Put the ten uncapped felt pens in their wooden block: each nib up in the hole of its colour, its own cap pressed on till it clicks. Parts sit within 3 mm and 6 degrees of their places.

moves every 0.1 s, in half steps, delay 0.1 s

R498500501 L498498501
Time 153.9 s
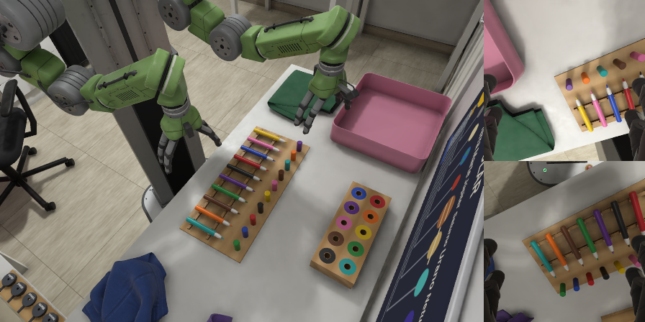C553 R456661385500600500584500555126t518426647i518574647m482574647r482426647e388626409 L546661412500600500416500445126t518574647i518426647m482426647r482574647e485625453

B498504498
B493513493
B487526487
R502496510 B481538481
B477548477
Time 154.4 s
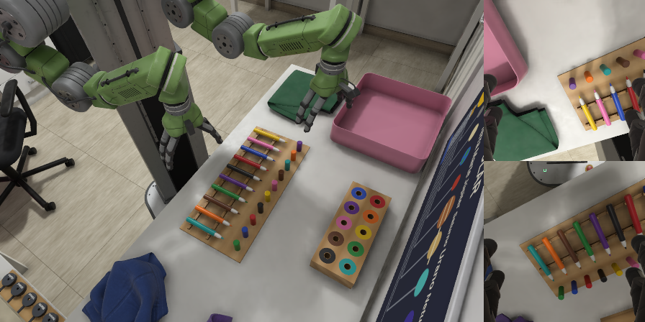C553 R457662389500600501585499552126t518426647i518574647m482574647r482426647e390626415 L547661414501600501415501448126t518574647i518426647m482426647r482574647e488624457

B474554474
B473556472
B474554473
B477548476
B482539480
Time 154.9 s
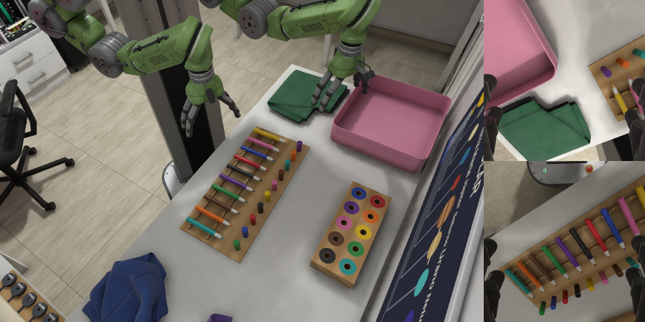C553 R470661416500600500590500543126t518426647i518574647m482574647r482426647e406626448 L563661432500600500410500457126t518574647i518426647m482426647r482574647e508624479

B487528485
B492516492
hold
hold
hold
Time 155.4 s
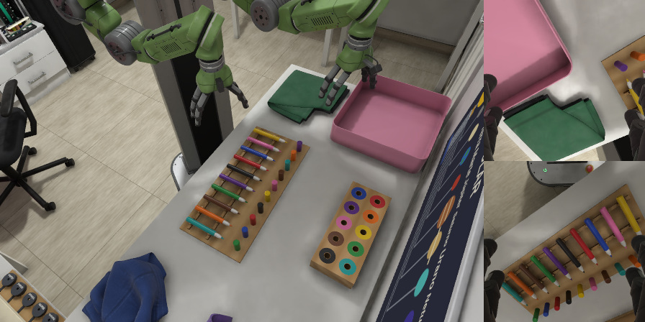C553 R473661421500600500591500541126t518426647i518574647m482574647r482426647e410626456 L566661434500600500409500459126t518574647i518426647m482426647r482574647e513624484

hold
hold
hold
hold
hold
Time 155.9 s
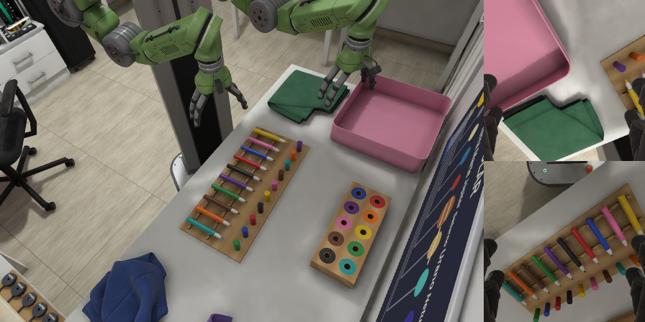C553 R473661422500600500591500541126t518426647i518574647m482574647r482426647e410626456 L566661434500600500409500459126t518574647i518426647m482426647r482574647e513624484

hold
hold
R504498488497500499500 L494500494498502501500t500497500i500503500m500503500r500497500
R511496473493500497500 L490500485495504503500t500492500i500509500m500509500r500491500
R520492448485500496500 L483502471490506507500t500488500i500512500m500512500r500488500
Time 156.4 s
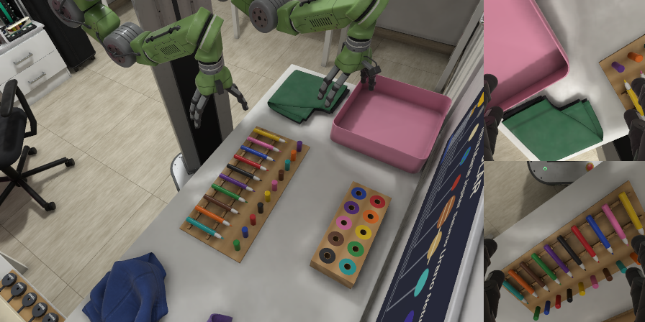C553 R474661419500600499591500541126t518426647i518574647m482574647r482426647e411626456 L565661433499600499408499460126t518572647i518428647m482428647r482572647e513624484

R528488421478500493500 L474502455485510510500t500489500i500511500m500511500r500489500
R537480393471500488500 L462500436478512515500t500492500i500511500m500511500r500489500
R539472375463500489500 L454498420472516516500t500494500i500511500m500511500r500489500
R534462368458500487500e530516477 L442492404466518521500t500495500i500511500m500511500r500489500e508518480
R527454371456500484500 L432486392461520524500t500495500i500511500m500511500r500489500
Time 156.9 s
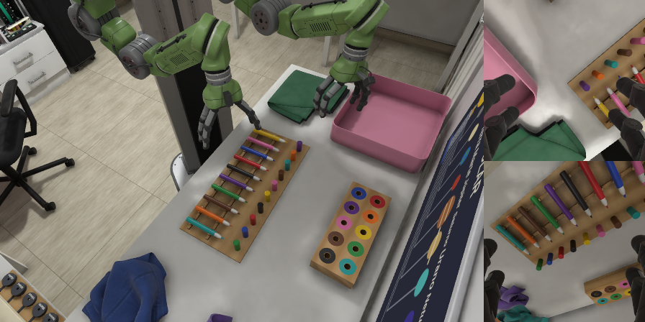C553 R484655389508596472591504540126t518426647i518574647m482574647r482426647e423632447 L554661413484597479406479475093t518557647i518447647m482447647r482553647e515626480

R517444382456500484500 L423474386456520525500t500493500i500511500m500511500r500489500
R505436393456500484500 L420464381452520525500t500492500i500511500m500511500r500489500
R492432406454500485500 L418454382450518526500t500491500i500512500m500512500r500488500
R481426419454500485500 L420446385450516526500t500491500i500512500m500512500r500488500
R469420432453500484500 L426440391449512525500t500491500i500512500m500512500r500488500
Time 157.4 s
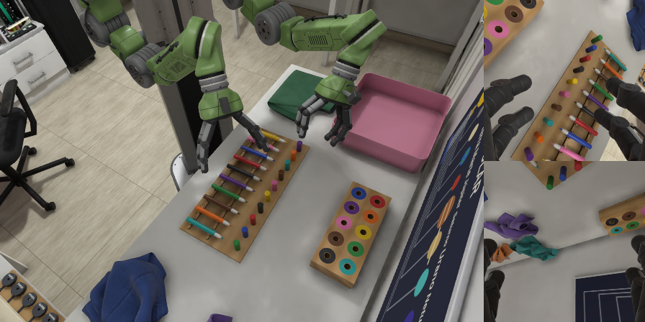C553 R485639361520576438592507539126t518426647i518574647m482574647r482426647e426636442 L533651381458575449412454505066t518545647i518463647m482463647r482536647e517630472

R457414447456500484500 L431434394449508525500t500492500i500512500m500512500r500488500
R445410465456500484500 L437428403451504524500t500490500i500512500m500512500r500488500
R434408477456500484500 L445424407452502522500t500488500i500511500m500511500r500489500
R423408494458502487500 L454424413455498523500t500488500i500506500m500506500r500494500
R418410504461502488500 L461424418455494523500t500487500i500504500m500504500r500496500
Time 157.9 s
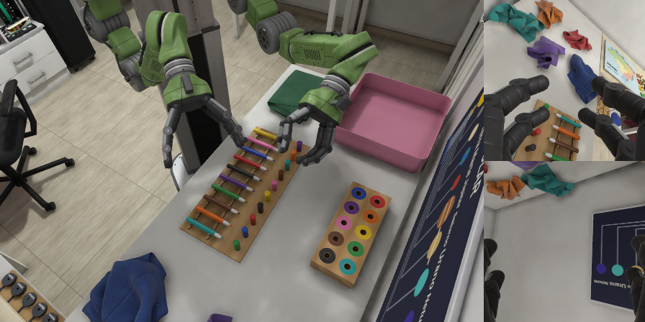C553 R470614351528543414593509535126t518426647i518574647m482574647r482426647e417641447 L517632354443538427423444531034t518529647i518479647m482479647r482521647e517632464

R427424513466500489500 L469424422458490523500t500496499i500507498m500507498r500493498
R436438516473500492500 L477426426462486523500t500485494i500524490m500524490r500476490
R454458514482502495500 L486432430466482521500t500496500i500501500m500501500r500499500
R473474511488502496500 L494438434467480520500t500489497i500511496m500511496r500489496
R487488506 L502444436473478521500t500503503i500488505m500488504r500512504
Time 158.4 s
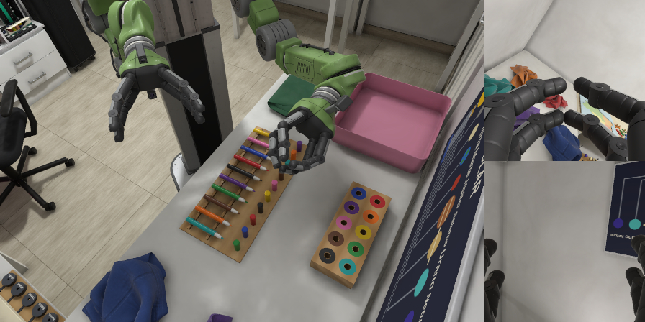C553 R456600353530523407594510533126t518426647i518574647m482574647r482426647e411644453 L512614336447505415430441540009t518516645i518492643m482491643r482509644e516632458

L507452440477474520500
L511460442480472521500i500490503
L515470444485470520500i500495501
L520480448491468518500
L523492451494468516500
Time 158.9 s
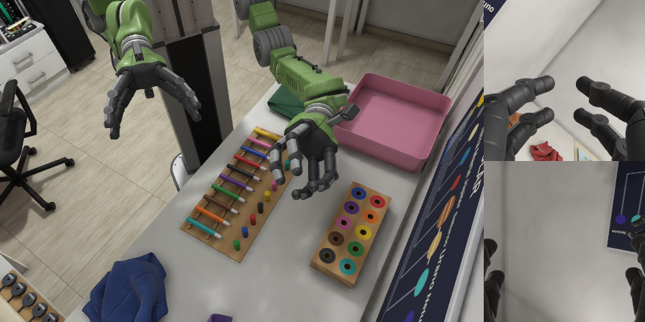C553 R455599354530521407594510533126t518426647i518574647m482574647r482426647e410645454 L516603318472481406432435534021t518519647i518482647m482482646r482518646e512631450

Re503504493 L524504453498468516500
L522514454506468516500
L520526458511466517500
L516534463514468514500
L512546468519470514500
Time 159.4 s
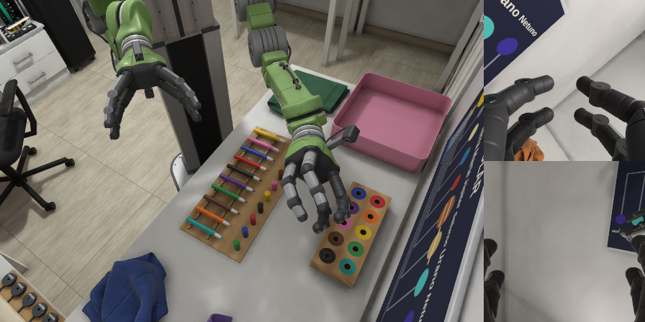C553 R455599354530521407594510532126t518426647i518574647m482574647r482426647e411645453 L523608305502484401436424511021t518519647i518482647m482481646r482519646e508625443

L509552474522472512500
L503548483520476508500
L499540491516482506500
L498536494516488506500
L498538497519488507500
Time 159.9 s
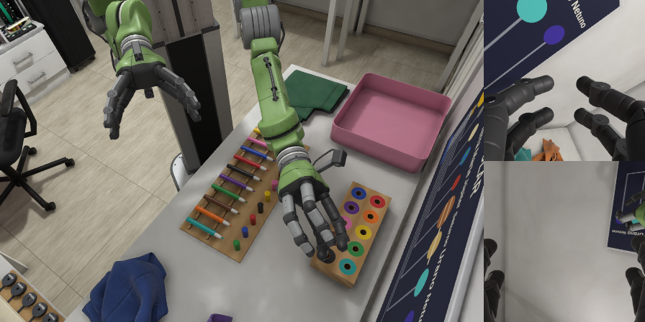C553 R455599354530521407594510533126t518426647i518574647m482574647r482426647e411645454 L524620300520500402441420488021t518519647i518482647m482481646r482519646e504610439

L491554497526486507500
L480578499534484508500
L470588506541486511500
L461592514546488510500
L454594524547490509500
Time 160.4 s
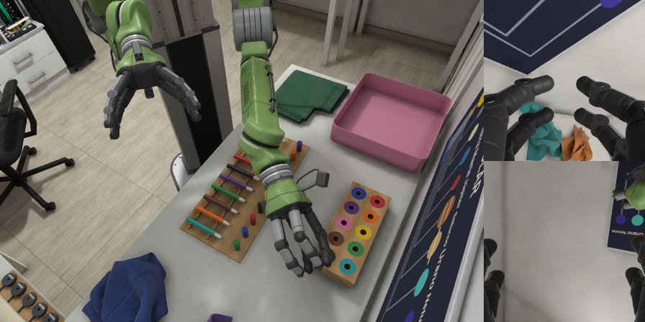C553 R455599354530521407594510532126t518426647i518574647m482574647r482426647e411645454 L520639300531529409451423459021t518519647i518482647m482481646r482519646e500608434

L447592533550494510500
L437590542553498510500
L431586551553500510500
L422584562554502512500
L414576570555506514500
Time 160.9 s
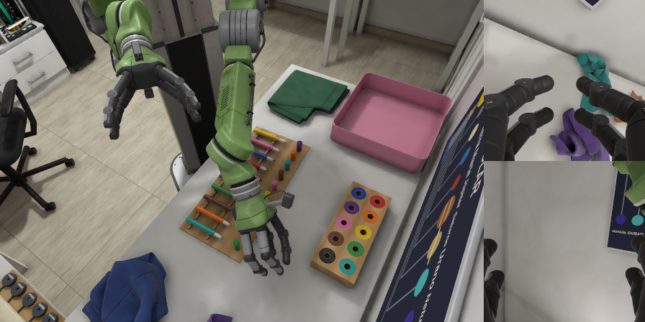C553 R455599354530521407594510532126t518426647i518574647m482574647r482426647e411645454 L501668313528572437459449424021t518519647i518482647m482481646r482519646e491605428

L410566578553510515500
L408558586554512516500
L409546588552512516500
L416534586547512516500
L424524580542512515500
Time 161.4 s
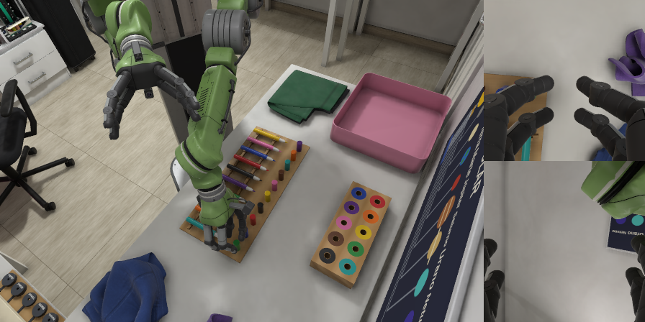C553 R455599354530521407594510532126t518426647i518574647m482574647r482426647e411645454 L476683335512596475455483412021t518519647i518482647m482481646r482519646e483602424

L434514571536512514500
L448506559528510513500
L459502547522506512500
L472500533517504508500
L486498522511504505500
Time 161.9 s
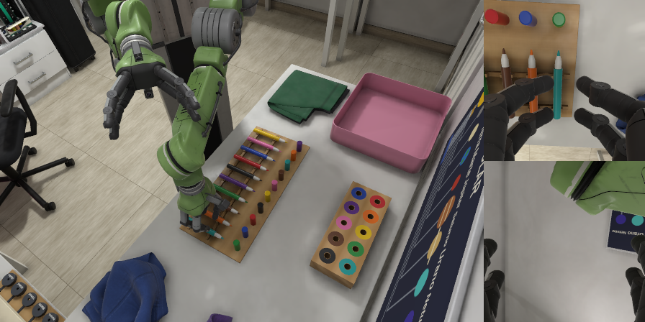C553 R455599354530521407594510533126t518426647i518574647m482574647r482426647e411645453 L462686349501600498449499414021t518519647i518482647m482481646r482519646e479600422

L496498512
hold
hold
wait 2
L501498504
R501498504
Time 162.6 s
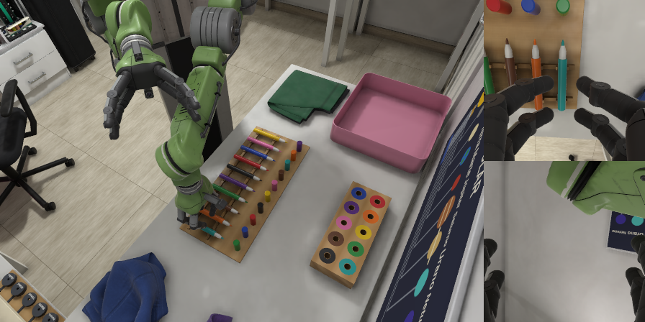C553 R455599354530521407594510533126t518426647i518574647m482574647r482426647e411645454 L461686350500600500448500415021t518519647i518482647m482481646r482519646e479599422

R502498506
hold
R503498505
hold
hold
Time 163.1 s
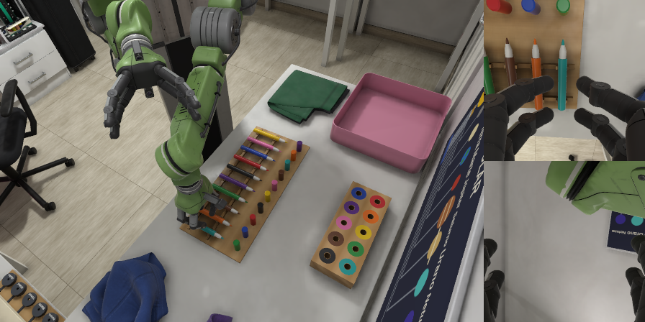C553 R455599354530521407594510533126t518426647i518574647m482574647r482426647e410645454 L461686351500600500448500415021t518519647i518482647m482481646r482519646e479600422

R502502503 L501502502
R501514504e501516497 L501514502e500522500
R499532503e501534497 L501530504e500538500
R501544502e500544500 L501544504e500546500
R501544502e500544500 L501544502e501544497
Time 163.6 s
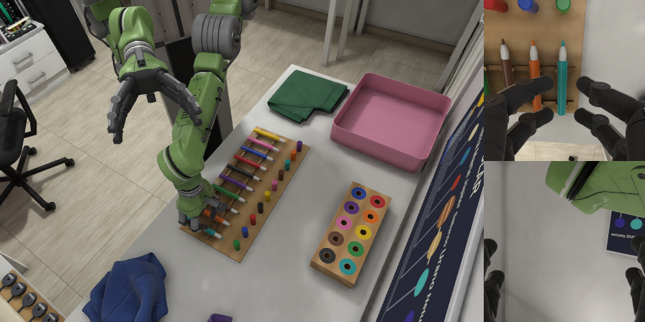C553 R455605354530521407594510533126t518426647i518574647m482574647r482426647e410651454 L461692351500600500448500415021t518519647i518482647m482481646r482519646e479606422

R502538503e502542496 L502538503e500542500
R502524503e504530495 L502522503e500528500
hold
R501498504
L501498504
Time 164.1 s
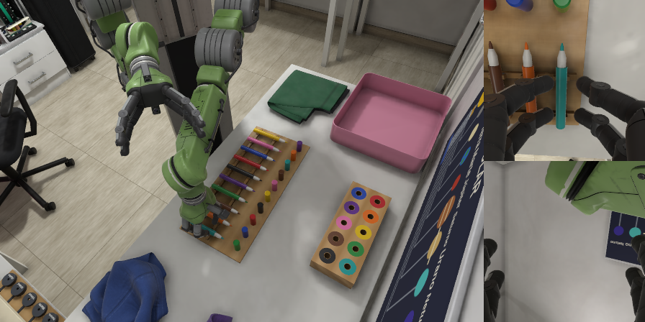C553 R455611354530521407594510533126t518426647i518574647m482574647r482426647e411657454 L461698350500600500448500415021t518519647i518482647m482481646r482519646e479612422

hold
hold
L504508507
L507518510e504524509
Re502500496 L504530509e503538508
L502534506
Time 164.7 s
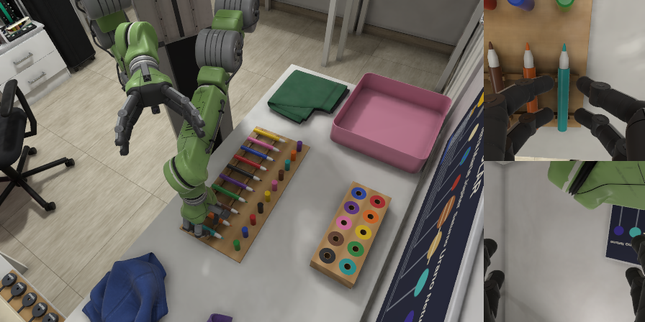C553 R455611354530521407594510533126t518426647i518574647m482574647r482426647e411657453 L462701351500600500448500415021t518519647i518482647m482481646r482519646e480617423

L502536503
L501532502
L501526502
L499516503t500497500i500503500m500502500r500498500
L501506504t500495500i500505500m500504500r500496500
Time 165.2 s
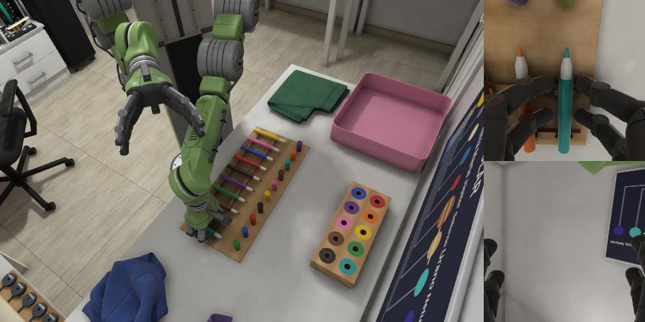C553 R455611354530521407594510533126t518426647i518574647m482574647r482426647e411657453 L462709351500600500448500415021t518519647i518482647m482481646r482519646e480620422

L501502504t500495500i500505500
L502500503t500495500i500505500m500504500r500496500
Lt500499500i500505500m500504500r500496500
Li500500499m500504500r500496500
Lt500497499i500503499m500501500r500499500
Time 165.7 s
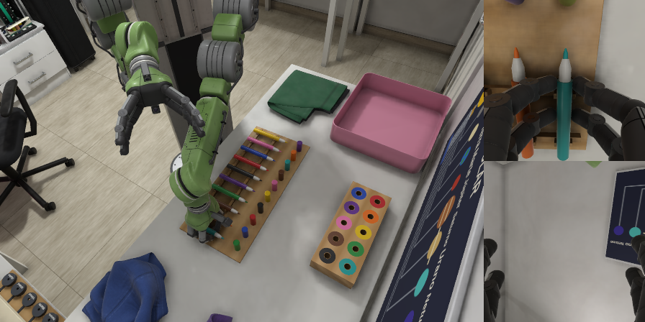C553 R455611354530521407594510533126t518426647i518574647m482574647r482426647e411657453 L462710351500600500448500415012t518514647i518486647m482486646r482515647e479620422

Lt500492497i500508496m500507497r500493497
Lt500488495i500515494m500513494r500487494
L502490503t500487494i500518492m500516492r500483492e501508504
Re500500500 L502476503t500488495m500515493r500484493e503516512
L516458499500502500500r500485494e513522513
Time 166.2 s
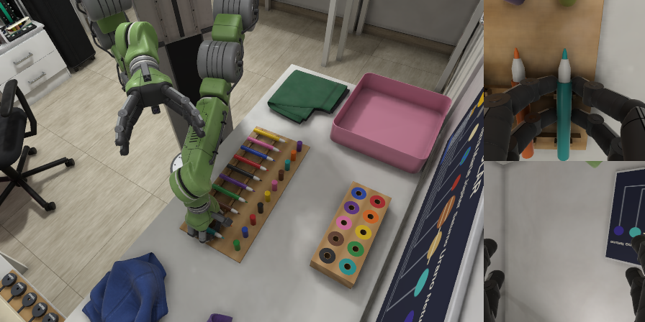C553 R455611354530521407594510533126t518426647i518574647m482574647r482426647e411657454 L462709351500600500448500415009t518512646i518487646m482487646r482513646e480622423

L538442492500508500500m500514494
L563432479500518500500
L584432470500526500500e539468476
L594438464498530497500e544466475
L596444460493532493500e541468482
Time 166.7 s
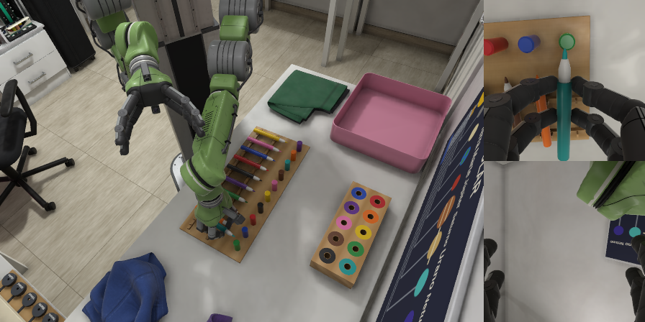C553 R455611354530521407594510533126t518426647i518574647m482574647r482426647e411658453 L477694346500600500436500423009t518512646i518487646m482487646r482513646e489619421

L590452461484530484500e529494497
L580460468473526475500
L573466472465522470500
L572468471461520471500
L575470469458516470500
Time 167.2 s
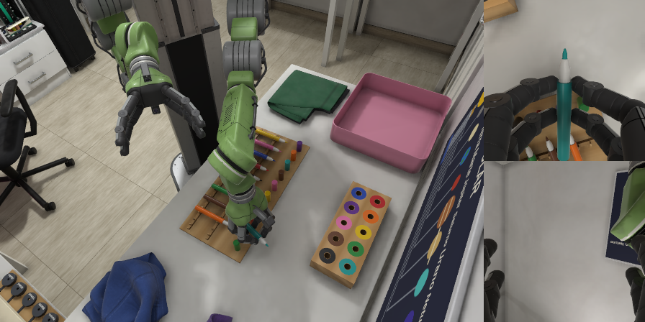C553 R455611354530521407594510533126t518426647i518574647m482574647r482426647e411658453 L499682335516596477419500441009t518512646i518487646m482487646r482513646e494627428

L579474466458508470500
L579476466457502471500
L579474466457500471500
L580476468457500471500
L580478468455500472500
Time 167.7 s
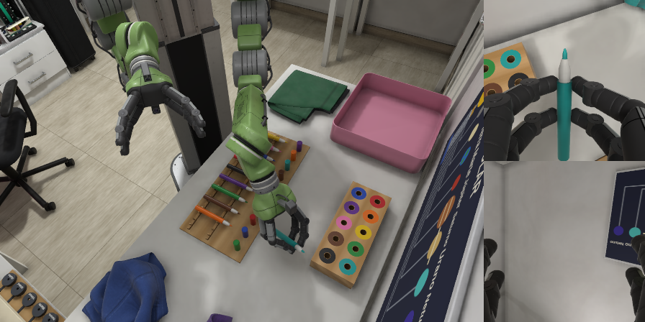C553 R455611354530521407594510533126t518426647i518574647m482574647r482426647e411658453 L521675324537574443416500446009t518512646i518487646m482487646r482513646e498640437

L584480470454500471500e521536527
L587480475454500471500
L586486485455500472500
L584490496458500473500
L570498511463500477500
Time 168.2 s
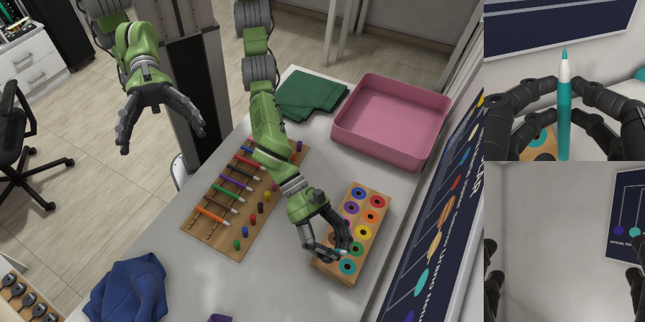C553 R456611354530521407594510533126t518426647i518574647m482574647r482426647e411658453 L544669317551535422416500445009t518512646i518487646m482488646r482513646e505649444

L548506525468500481500
L526524528476500485500
L510544518479500487500
L499552506483500490500
L496546501489502495500
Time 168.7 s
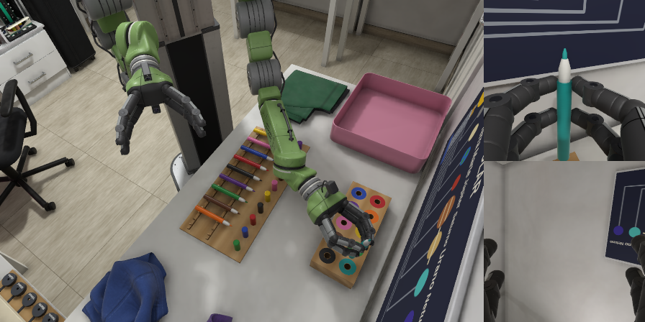C553 R456611354530521407594510533126t518426647i518574647m482574647r482426647e411658453 L553673321555509417416500445009t518512646i518487646m482487646r482513646e506657449

L497528499
L499510503497500499500
hold
hold
hold
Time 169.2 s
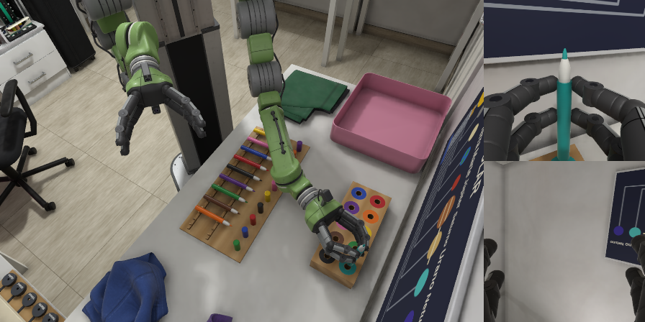C553 R456611354530521407594510533126t518426647i518574647m482574647r482426647e411658453 L553679321554504416416500446009t518512646i518487646m482487646r482513646e507656447

hold
hold
L501496504
hold
hold
hold
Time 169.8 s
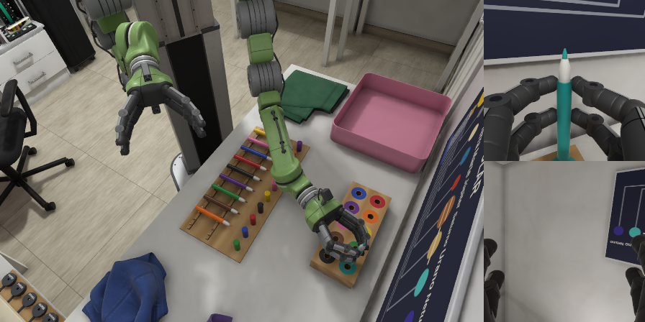C553 R456611354530521407594510533126t518426647i518574647m482574647r482426647e411658453 L553679321554504416416500446009t518512646i518487646m482487646r482513646e507657447

hold
L495504503502500499500
L493512504503500498500
L494522506
L498526504
L499526503
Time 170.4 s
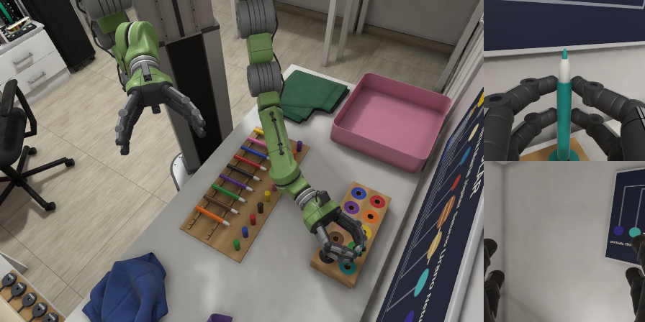C553 R456611354530521407594510533126t518426647i518574647m482574647r482426647e411658453 L552684322554504416416501446009t518512646i518487646m482487646r482513646e506656447

L501524502
L501528502
L499536503t500491497i500513495m500511496r500488495
L497548507t500497499i500505499m500504499r500496499e504480473
L498550508t500501500i500499500m500499500r500501500
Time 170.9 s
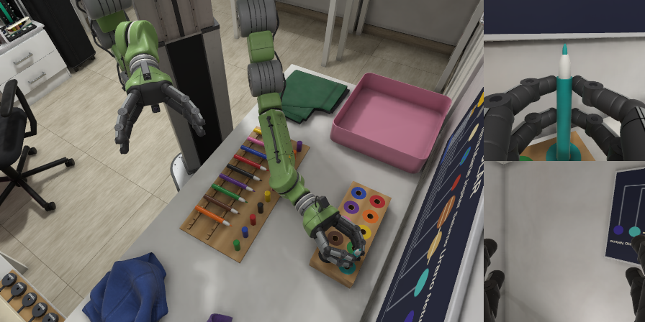C553 R455611354530521407594510533126t518426647i518574647m482574647r482426647e411658453 L552692322554505416416501446000t519507645i518494644m482493644r482507644e507652441

L500516500t500511502i500488503m500489503r500512503
L499506503t500512501i500487502m500487502r500513502
hold
Li500494500
Lt500502500
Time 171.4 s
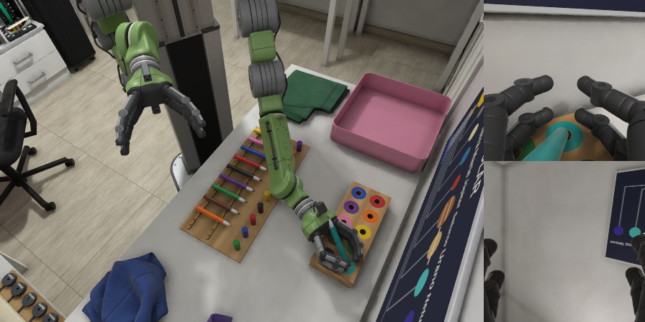C553 R455611354530521407594510533126t518426647i518574647m482574647r482426647e411658453 L552694322554504416416501446025t519521646i518480647m482480646r482520646e508649438

hold
L501496502r500501500
L501484502
L501470504503498501500
L502456506508496504500
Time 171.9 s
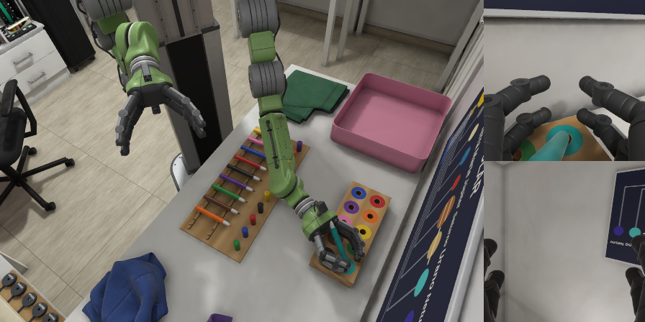C553 R456611354530521407594510533126t518426647i518574647m482574647r482426647e411658453 L552693321555505416416502445027t519522646i518478647m482479646r482521646e508650439

L499448503511496509500
L497444502512496511500
L493446504517494510500
L487448509522492514500
L470458523526490521500
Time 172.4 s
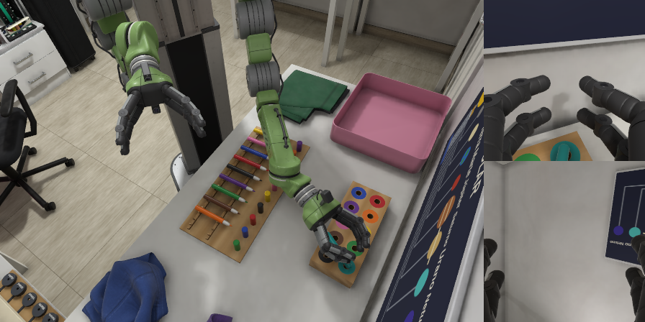C553 R456611354530521407594510533126t518426647i518574647m482574647r482426647e411658453 L551678322558522421419501441027t519522646i518478647m482479646r482522646e505657448

L447474540531490525500
L434490552535488527500
L429500555537486530500t500499500i500501500r500499500
L427508556537486533500i500502500m500501500r500498500
L427514556537486533500t500495499i500507498m500507498r500493498
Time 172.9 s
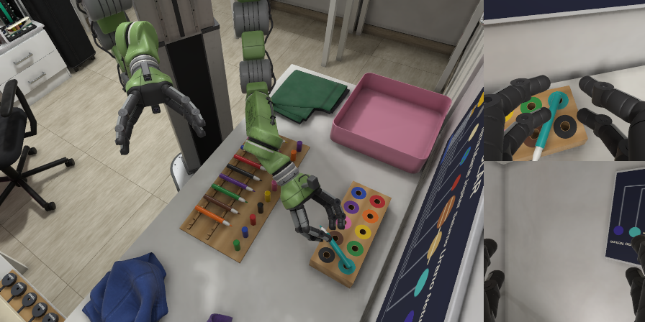C553 R455611354530521407594510533126t518426647i518574647m482574647r482426647e411658453 L535676335555558439426500433026t519521646i518479646m482479646r482521646e499655449

L430518557537484533500t500498500i500503500m500502500r500498500
L431518556535484534500t500497499i500505499m500504499r500496499
L431520556535484537500t500501501i500498501m500498501r500502501
L434524556535482537500t500498500i500502500m500502500r500498500
L436526555533482538500t500494498i500508497m500508497r500492497
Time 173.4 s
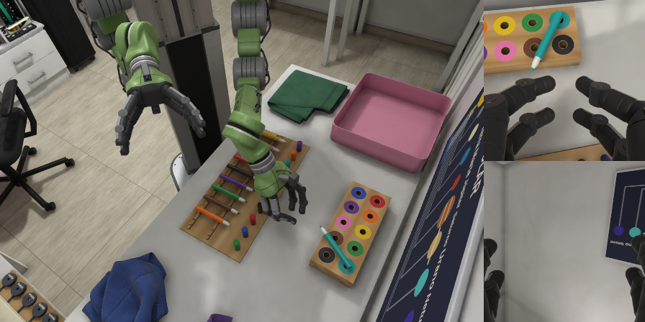C553 R455611354530521407594510533126t518426647i518574647m482574647r482426647e411658453 L517682349539585464434499425020t519518646i518483646m482482646r482518646e496650446

L436528555531484539500t500500501i500499501m500499501r500501501
L436528555531484539500t500502501i500497501
L437530557531484539500m500495502r500505502
L434532559525486534500
Re502502499 L427540566520488525500e493508526
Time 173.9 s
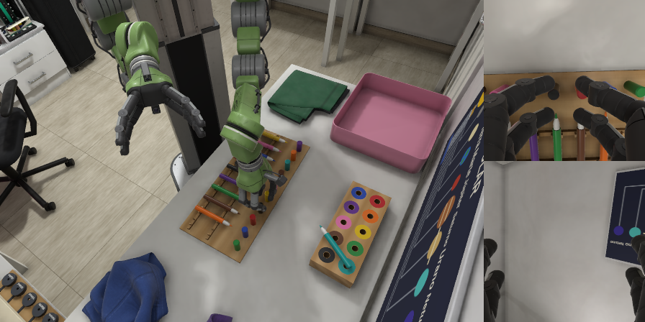C553 R455611354530521407594510533126t518426647i518574647m482574647r482426647e411658453 L496691365507600494445499416020t519518647i518482646m482482646r482518647e496646444

L425542567511492517500
L427540564
L444534550
L464524532
L484514516
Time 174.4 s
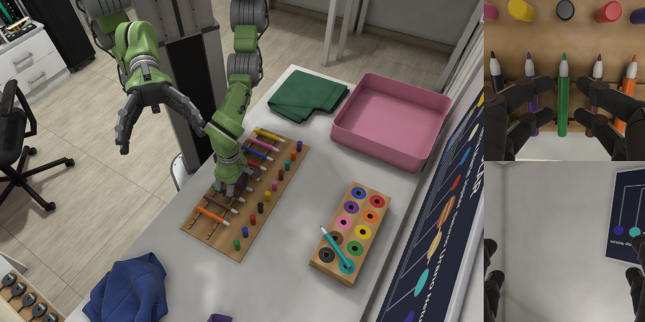C553 R455611354530521407594510533126t518426647i518574647m482574647r482426647e411658453 L480700379500600499448499414021t519518647i518482647m482482646r482518647e491653454

L496506505
hold
L501498502
hold
L501506502
L501518502
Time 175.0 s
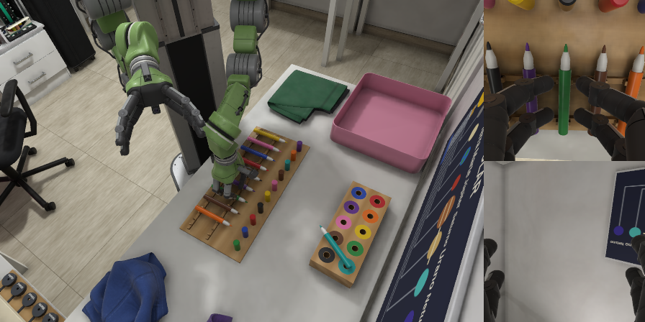C553 R455611354530521407594510533126t518426647i518574647m482574647r482426647e411658453 L479701380500600499448500414021t519518647i518482647m482482646r482518647e491653455

L501528502
L501534502
L499530503
L499522503500500500500t500498500i500501500m500501500r500499500
L499512503t500494500i500505500m500505500r500495500
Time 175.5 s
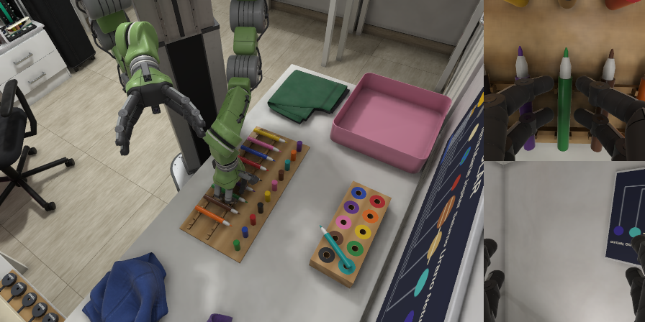C553 R455611354530521407594510533126t518426647i518574647m482574647r482426647e411658453 L479709380500600500448500414021t519518647i518482647m482482646r482518647e491655455

L501504502
Lt500494500i500505500m500505500r500495500
Lt500499500i500501500m500505500r500495500
Lt500498499i500502499m500502499r500498499
Lt500494497i500509497m500508497r500493497
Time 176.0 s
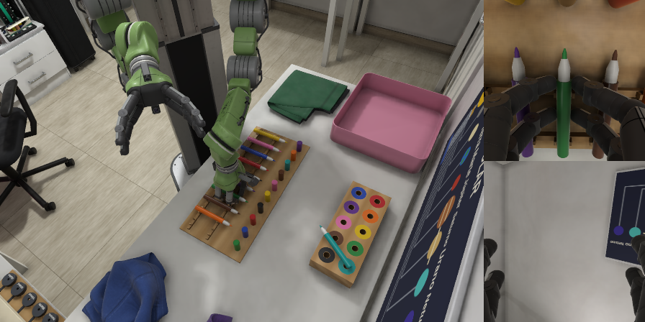C553 R455611354530521407594510533126t518426647i518574647m482574647r482426647e411658453 L479710380500600500448500414013t519514647i518485647m482486647r482514647e491656456

Lt500489495i500515494m500514494r500487494
Lt500487494i500518492m500517492r500483492
L501494502i500517493m500516493r500484493
L501482502i500516493
L508464497498502497500
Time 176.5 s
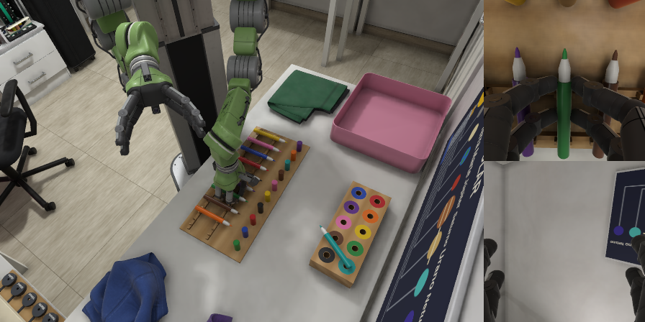C553 R455611354530521407594510533126t518426647i518574647m482574647r482426647e411658453 L479708380500600500448500414010t519512646i518487646m482487646r482513646e491655455

L527446487492506488500
L548438475487508477500
L563442465479510468500
L570446460474514462500
L576452459470516460500
